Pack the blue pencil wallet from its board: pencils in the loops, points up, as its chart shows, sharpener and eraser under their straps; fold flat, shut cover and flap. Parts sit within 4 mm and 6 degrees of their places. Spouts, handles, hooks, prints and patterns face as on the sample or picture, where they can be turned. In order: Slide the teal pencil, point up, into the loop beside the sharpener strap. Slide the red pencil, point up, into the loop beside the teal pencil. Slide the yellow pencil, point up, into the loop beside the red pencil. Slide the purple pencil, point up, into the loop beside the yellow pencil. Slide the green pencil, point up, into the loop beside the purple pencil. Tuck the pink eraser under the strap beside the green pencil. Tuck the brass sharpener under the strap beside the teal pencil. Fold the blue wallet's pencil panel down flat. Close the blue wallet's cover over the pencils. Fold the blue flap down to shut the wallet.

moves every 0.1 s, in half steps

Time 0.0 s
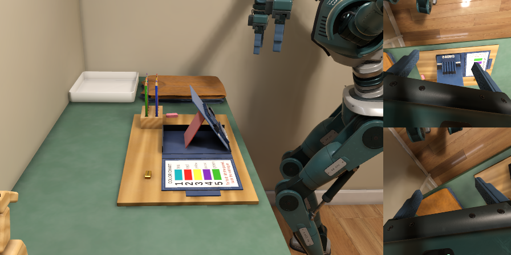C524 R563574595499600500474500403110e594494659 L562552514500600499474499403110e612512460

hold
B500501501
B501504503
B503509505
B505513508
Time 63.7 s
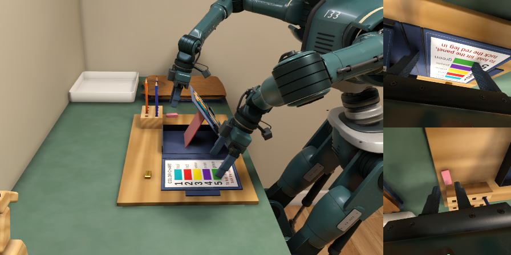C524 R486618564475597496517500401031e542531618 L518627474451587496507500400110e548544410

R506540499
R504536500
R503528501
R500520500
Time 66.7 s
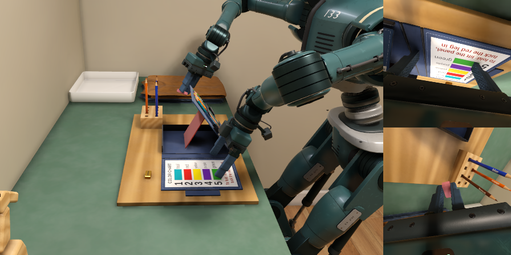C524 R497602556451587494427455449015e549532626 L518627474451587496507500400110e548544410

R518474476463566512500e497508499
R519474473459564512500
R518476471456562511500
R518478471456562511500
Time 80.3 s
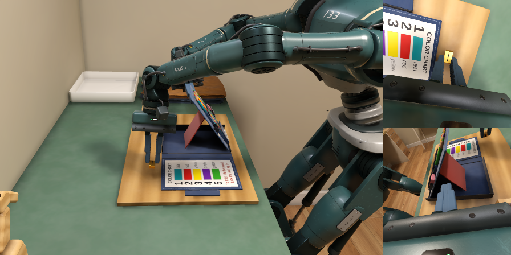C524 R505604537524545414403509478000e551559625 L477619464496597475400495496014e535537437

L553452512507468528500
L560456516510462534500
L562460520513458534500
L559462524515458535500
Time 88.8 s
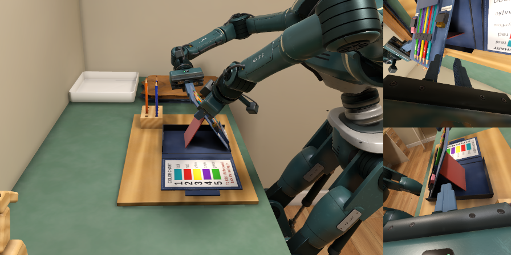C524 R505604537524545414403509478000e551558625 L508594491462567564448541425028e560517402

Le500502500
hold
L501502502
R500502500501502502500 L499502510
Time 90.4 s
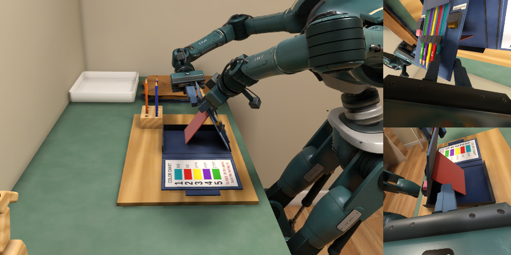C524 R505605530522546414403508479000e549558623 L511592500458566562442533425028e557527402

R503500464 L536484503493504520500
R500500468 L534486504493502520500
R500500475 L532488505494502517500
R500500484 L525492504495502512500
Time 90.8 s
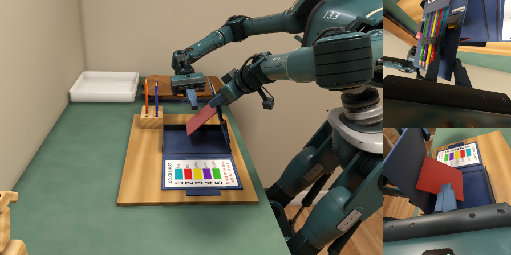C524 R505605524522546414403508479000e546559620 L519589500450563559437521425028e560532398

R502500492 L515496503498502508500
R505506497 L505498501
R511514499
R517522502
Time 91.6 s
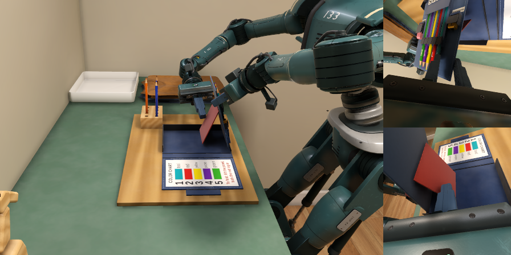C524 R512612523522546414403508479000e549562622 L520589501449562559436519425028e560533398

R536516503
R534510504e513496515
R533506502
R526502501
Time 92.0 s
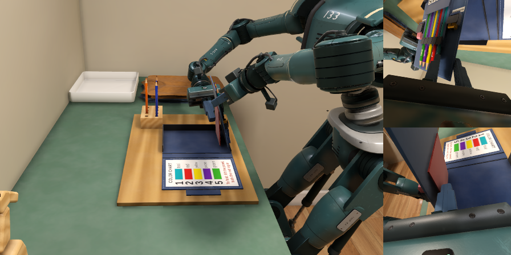C524 R520614524522546414403507479000e552562625 L520589501449562559436519425028e561533398

R519500501
R512500500500500500500
hold
hold
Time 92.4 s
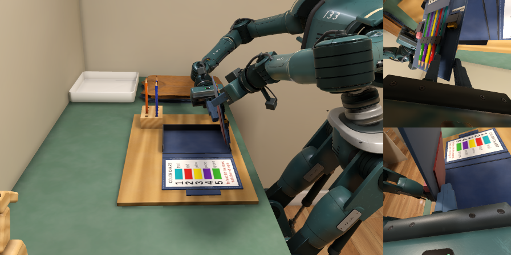C524 R522614524522546414403507479000e553562626 L520589501449562559436519425028e560533398

hold
R498498504
R494496510
R492488526
R491480540
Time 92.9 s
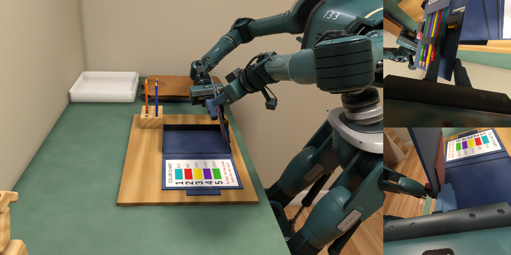C524 R521613526522546414403507479000e554561627 L520589501449562559436519425028e560534398

R489470554 L497502499
R492464567 L493504499501500497500
R502458572 L479508500505498488500
R514454573 L467514498507498480500
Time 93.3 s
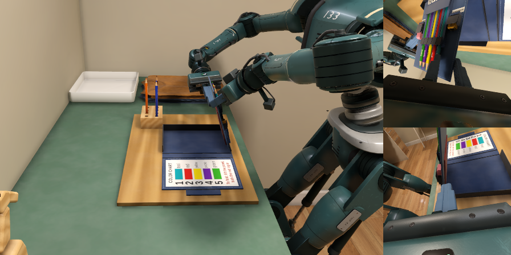C524 R520606540522546414402507479000e562556634 L518590501451563560438522425028e560533398

R525452573 L455522498509496472500e483464519
R535452570 L448526497512494468500
R537456564 L451526495511494471500e475466533
R533460557 L458526494508492474500e477482529
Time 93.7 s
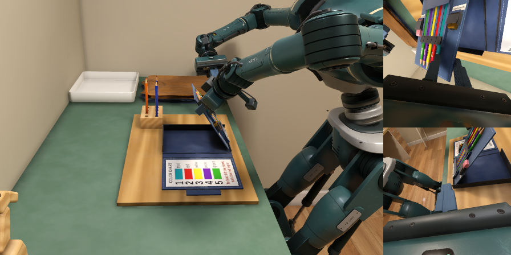C524 R527596556522546414402507479000e575549643 L507595500463568564447541426028e555525404

R531460554 L459530496508492474500e478512522
R532460556 L457536497509490472500e481550511
R530462552 L458544499509490467500e484574504
R522472538 L464550497511490466500e484578509
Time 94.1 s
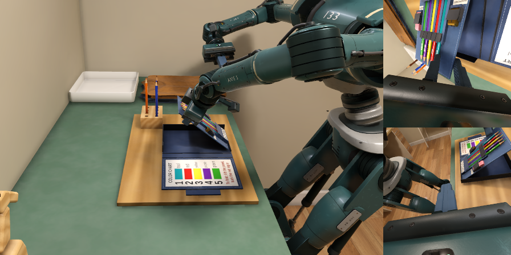C524 R533587567522546414402507480000e587544647 L498603499474570566463556426028e551534407

R513484523 L468552500509490467500
R506494510 L472552500506490469500
L479546500506490474500
L486532499505492481500
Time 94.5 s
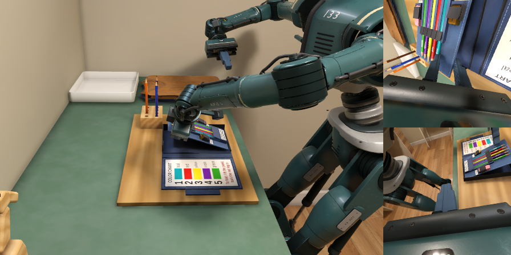C524 R535585571522546414402508479000e590542648 L492614499486571569483567428028e548547411

L493518499503496489500
L497508499500498496500
hold
hold
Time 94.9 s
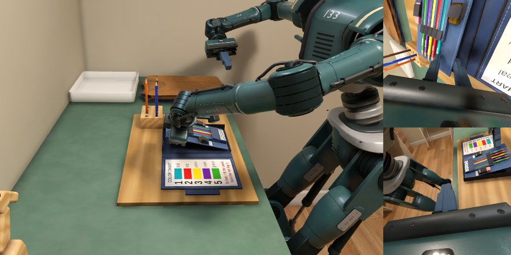C524 R535585571522546414403508479000e590542648 L491617499488571570488568428028e547550412

R502500499501500502540 L500506500501498497500
R500500500501500502540 L498512501501496495500
R500500500500500500540 L497520502502494492500
R500500500500500500540 L497522502502492492500
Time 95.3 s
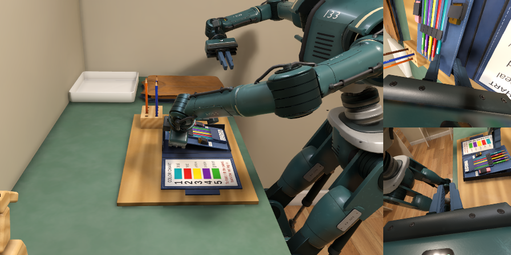C524 R535585570522547414402507479016e590542648 L491619499489571570492570429028e547552413

R500500500500500500540 L499520498502492492500
R500500500500500500540 L500512496501494495500
R500500500500500500540 L501506490501498497500
R500500500500500500540 L501502486
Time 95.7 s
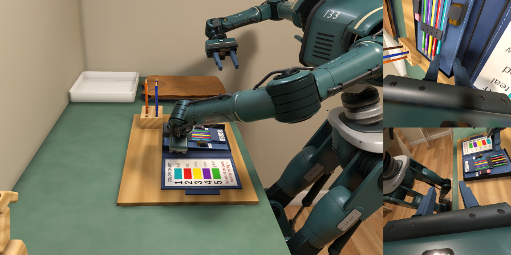C524 R535585570522547414402507479052e590542648 L491622498489570570498571429028e547554413

R500500500500500500540 L499500487
R500500500500500500540 L500500491
R500500500500500500540 L501500495
L501500497
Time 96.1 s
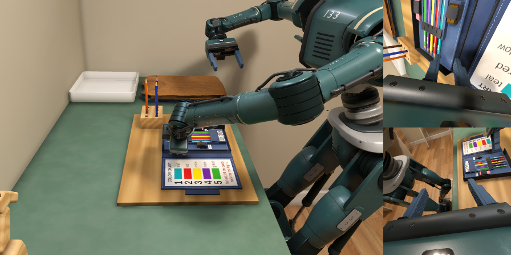C524 R535585570522547414402507479088e590542648 L491622496489570570498571429028e548554412

hold
hold
hold
L501494495500500500540
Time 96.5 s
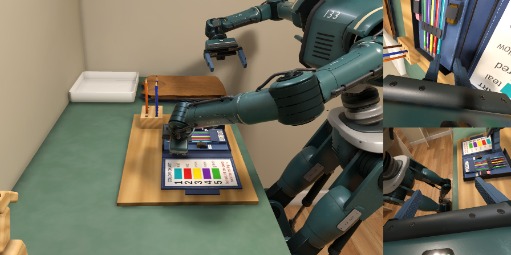C524 R535585570522547414402507479110e590542648 L491622496489570570498571429028e548554412

L502488487500500500540
L502480476497502502540e505480485
L504476466494506506540e508474482
L510474457490514510540e512466477
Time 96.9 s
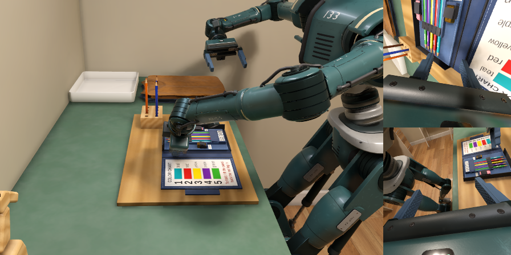C524 R535585570522547414402507479110e590542648 L491619491489572569495569428059e550550409

L514474453481522515540e517464474
L517476449475532521534e517466477
L520480447473538525500e516464479
L523488448470542524500
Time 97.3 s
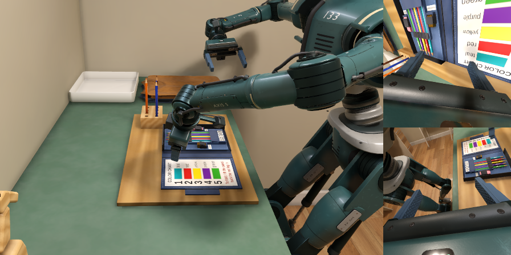C524 R535585570522547414402507479110e590543648 L494614481491579560473556422091e554542404

L521492449469544522500
R500502500 L520498447470544520500
L522500446471546519500
L522502446472546516500
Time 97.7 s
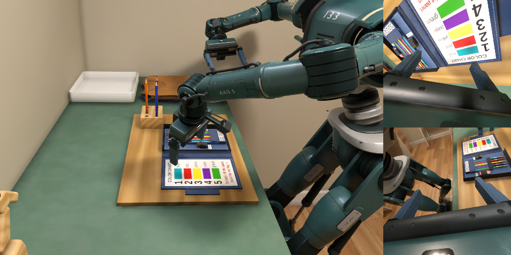C524 R535585570522547414402507479110e590543648 L500612468494591541436528428102e557537400

L522508446471548514500e511478491
L522512446472548511500
L522514446473548509500
L522520446472550507500
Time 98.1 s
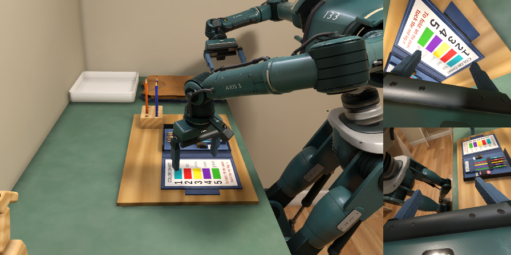C524 R535585570522546414402507479110e590543648 L505615456497597522412508452102e559534399

L521524449472550504500
L519524452476546502500
L516522456479540500500e502492499
L513518467484528500500e500496500
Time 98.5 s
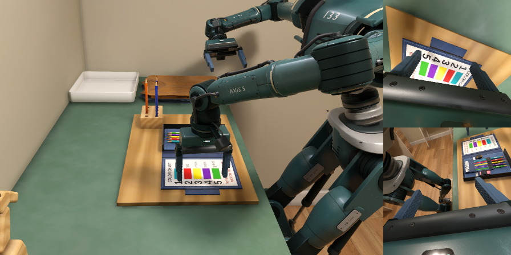C524 R535585570522547414402507479110e590543648 L509620446500600505401500485102e560534398

L508512482490518499500e500498500
L504506491495508499500
hold
L500500500500500500500
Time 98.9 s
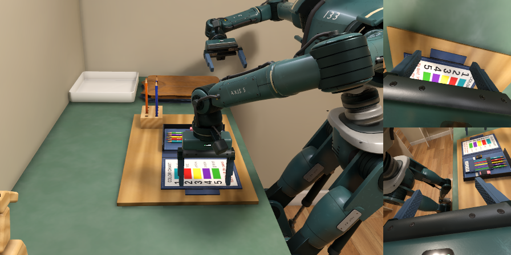C524 R535585570522547414402507479110e590543648 L510621443500600500400500493102e560533398

hold
hold
L499510503
L496520505
L494528506
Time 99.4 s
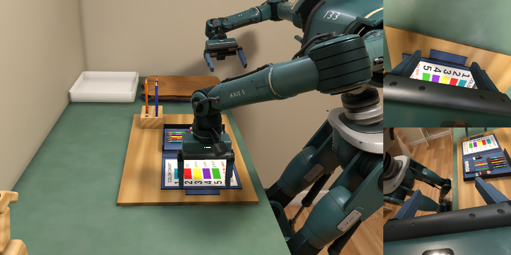C524 R535585570522547414402507479110e590543648 L510624443500600500400500493102e559535399

L495530503
L498524501
L498514501
L498506501
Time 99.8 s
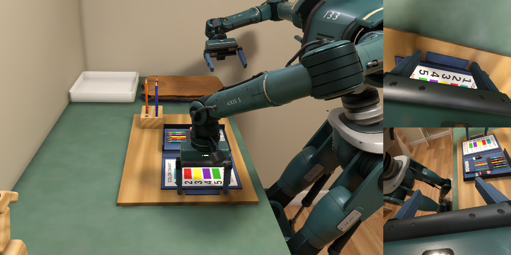C524 R535585570522547414402507479110e590543648 L509628444500600500400500493102e557537400

L500502500500502500500
hold
hold
L500502500500500500481
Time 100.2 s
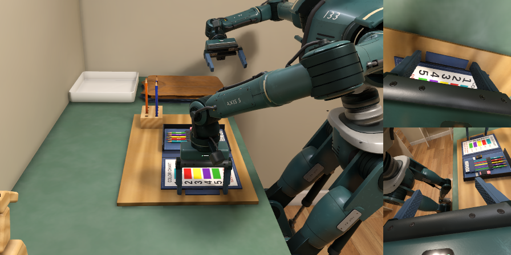C524 R535585570522547414402507479110e590543648 L509629444500600500400500494102e557537400

hold
hold
hold
hold
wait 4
